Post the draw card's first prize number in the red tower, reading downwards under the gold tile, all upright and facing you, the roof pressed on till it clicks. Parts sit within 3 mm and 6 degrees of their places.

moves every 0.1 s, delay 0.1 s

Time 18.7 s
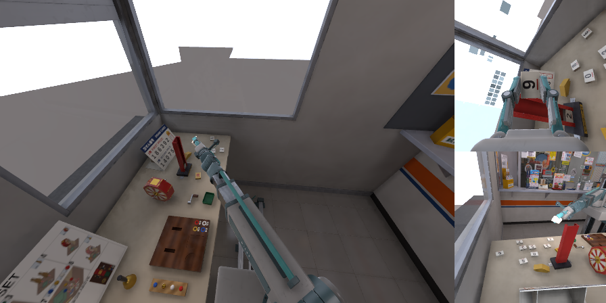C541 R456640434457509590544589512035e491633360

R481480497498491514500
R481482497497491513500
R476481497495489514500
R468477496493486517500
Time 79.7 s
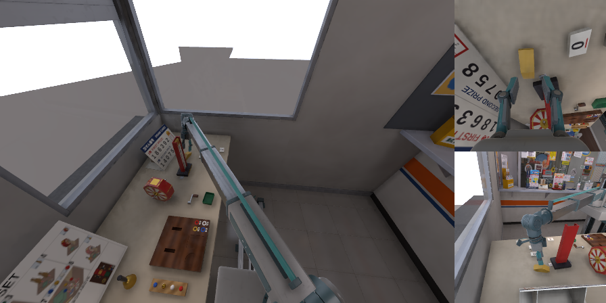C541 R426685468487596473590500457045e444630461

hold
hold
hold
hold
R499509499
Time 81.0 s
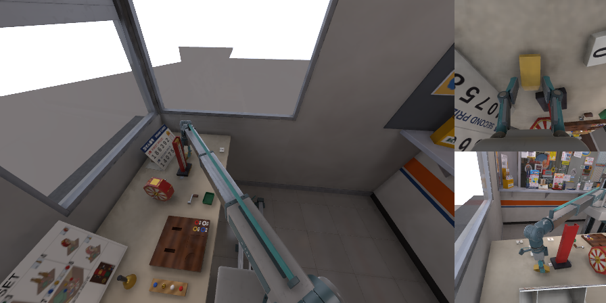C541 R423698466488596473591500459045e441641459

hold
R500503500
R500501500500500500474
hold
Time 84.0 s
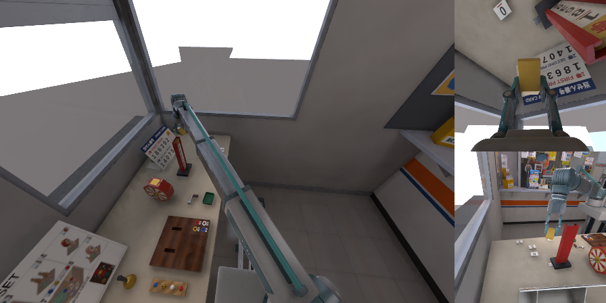C541 R424638462479596520432500426032e448588429

R506465468500550500500
R507472463500550500500
R507483458500548500500
R506493457501545500500
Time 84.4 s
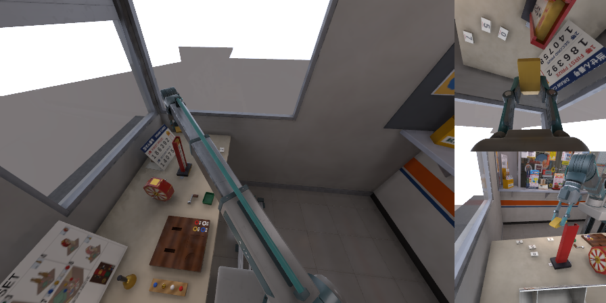C541 R425626453491596527405500470032e443578417

R504502461500533500500
R503507468
R501507479
hold
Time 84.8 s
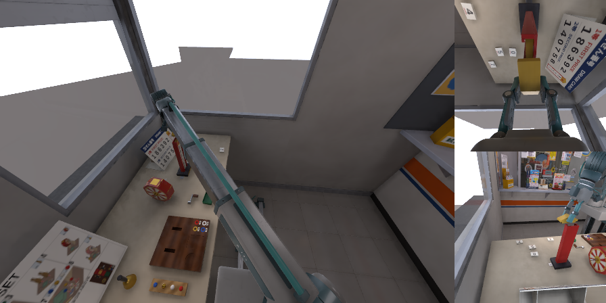C541 R427625441503596529400500509032e439577405

hold
hold
hold
hold
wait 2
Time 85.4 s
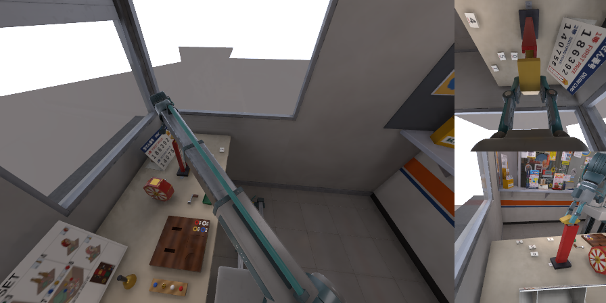C541 R427626438503596529401500511032e439578402

hold
R499501491
R498503483
R497506482500501499500
R498508486
R499509493
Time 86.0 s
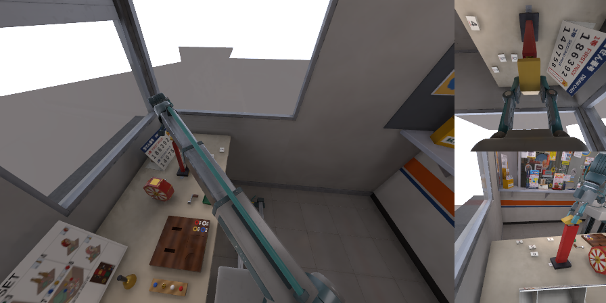C541 R426627435503596529401500511032e439579399

R499508497500500500500
R500507499
R500508500
R500509500
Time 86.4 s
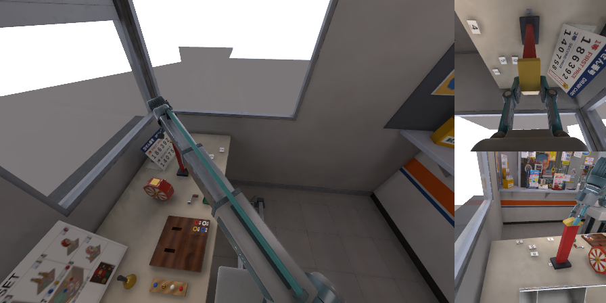C541 R426630433504596529401501512032e438581397

R500510500
R500510500
R500511500
hold
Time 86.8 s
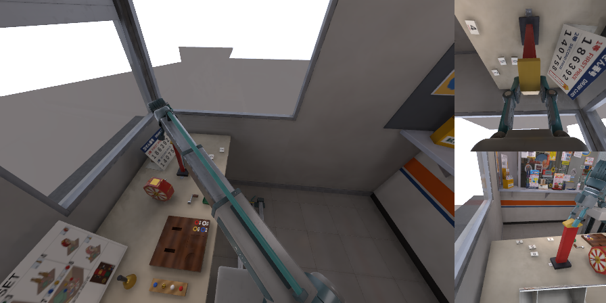C541 R426632433504596529401500512032e438583397

hold
hold
R500507500
R500504500
R500500500
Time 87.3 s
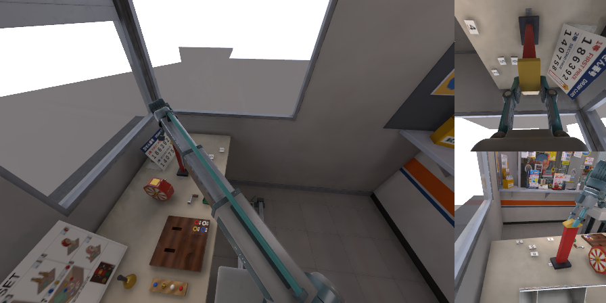C541 R426632434504595530401500512032e438583397

R500497500
hold
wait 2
R500498500
R500499500500500500520
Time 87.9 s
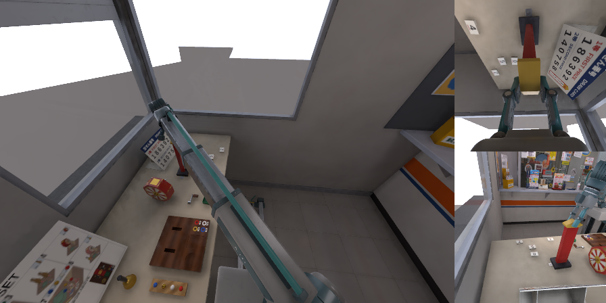C541 R426632433504596529401500512032e438583397

R500500500
hold
hold
hold
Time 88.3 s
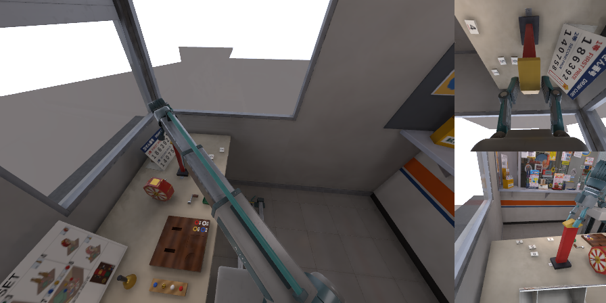C541 R426632433504595529401500512049e438583397

hold
R500499499
R500493496
R500484491
R501473485
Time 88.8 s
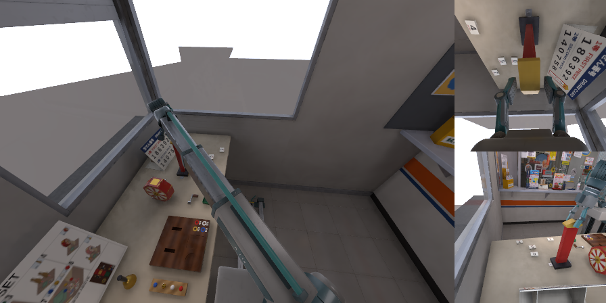C541 R426631433504596529401500512052e438583397

R505465479
R515462475
R527463472
R539468473
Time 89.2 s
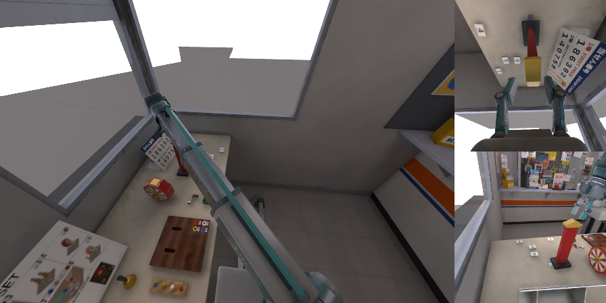C541 R428621427504596529401500512052e439575392

R547474474
R550480478
R549485481
R541489485
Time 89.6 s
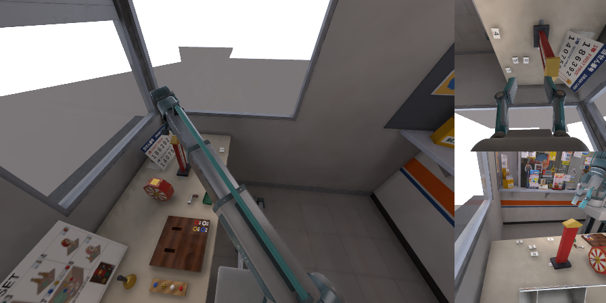C541 R441613419503596529401500512052e451567384

R532494489
R519497493
hold
hold
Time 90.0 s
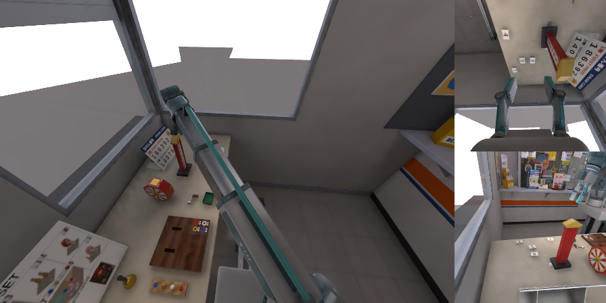C541 R451611415503596529401500512052e461565379

hold
hold
hold
hold
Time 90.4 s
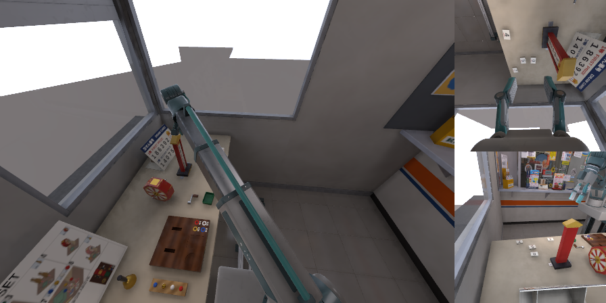C541 R452611415504596529401500512052e462565379

hold
hold
hold
hold
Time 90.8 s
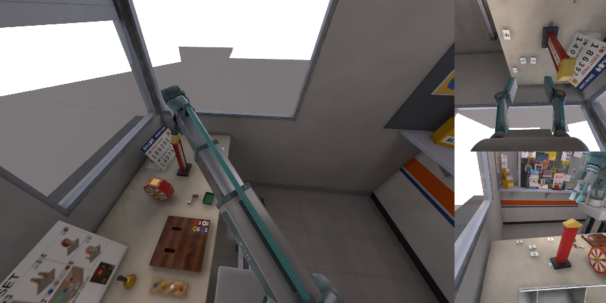C541 R451611415504596529401500512052e462565379

done
